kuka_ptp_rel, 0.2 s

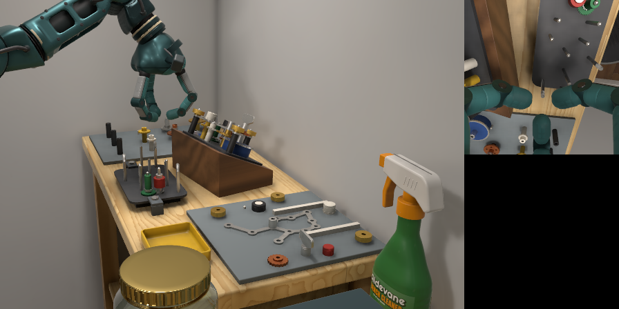R joints 21 0 116 -25 -85 -144, 381 -164 123, 0 0 -100, -48 88 0, 23, tips 0 -19 136, 17 10 136, -17 10 136. Torso joints 775. Base. Camera -384 -744 379, 83 46 -32, 49 -87 1

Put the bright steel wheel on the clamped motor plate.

PTP_REL {A1 -5.43, A2 4.24, A3 -3.19, A4 0.36, A5 -0.80, A6 -0.66}
GRIP(22.8)
